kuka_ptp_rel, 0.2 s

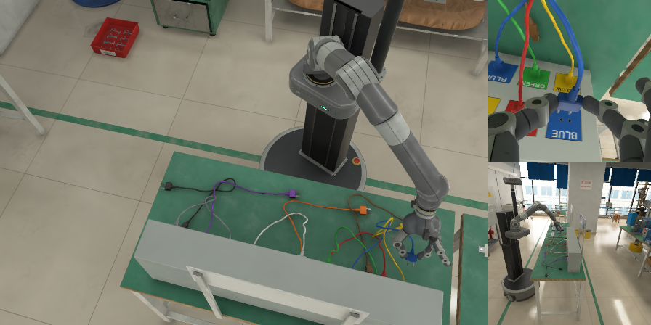R joints -43 49 33 87 -76 48 -29, 424 631 1003, 38 25 -89, -57 82 -1, 30, tips 0 -27 175, 30 94 176, 0 26 178, -30 105 172. Torso joints 843. Base. Camera 1091 554 2471, -35 -35 -87, -64 77 -5

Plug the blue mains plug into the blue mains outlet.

PTP_REL {A1 -0.57, A2 2.75, A3 -0.15, A4 -2.39, A5 -0.43, A6 -1.26, A7 -2.27}
GRIP(15.0)
